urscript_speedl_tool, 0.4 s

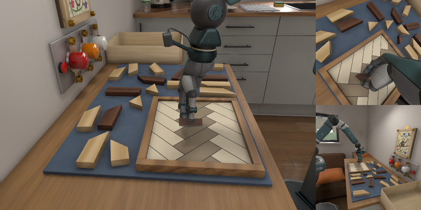R 68 302 491, -2 79 -62, -13 61 78, 18, tips 15 30 124, 24 63 126, 7 63 125. Base. Camera 382, -1 48 88, 100 2 0

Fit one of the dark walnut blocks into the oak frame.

speedl(in_tool([-0.084, -0.094, 0.119, -0.07, 0.03, 0.44]), a=5)
rq_move(247)
set_thumb([0.000, 0.000, 0.000])
set_index([0.000, 0.000, 0.000])
set_middle([0.000, 0.000, 0.000])
set_base([0.000, 0.000, 0.000])
